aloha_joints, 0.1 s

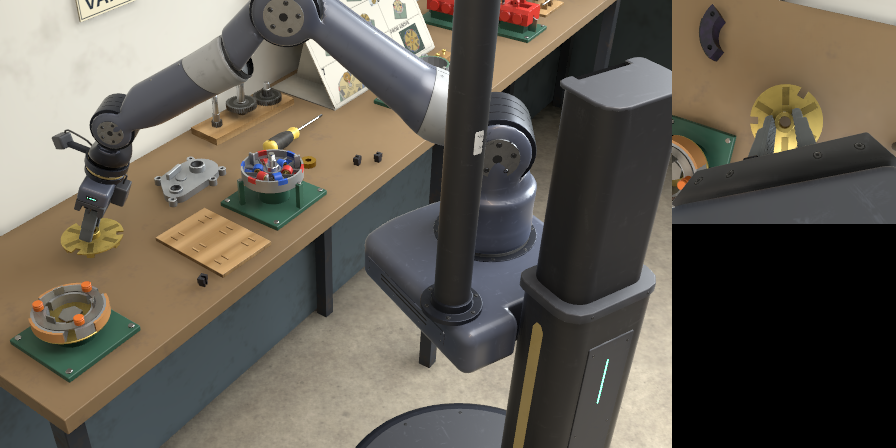R joints -56 61 59 0 38 -1, 435 548 62, 21 30 -93, 83 -56 0, 27. Torso joints 526. Base. Camera -786 745 894, 71 -39 -58, -49 -87 -1
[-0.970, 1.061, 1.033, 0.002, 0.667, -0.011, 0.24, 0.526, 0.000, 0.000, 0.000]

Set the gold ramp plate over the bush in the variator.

[-0.945, 0.945, 1.103, 0.023, 0.717, -0.085, 0.00, 0.526, 0.000, 0.000, 0.000]
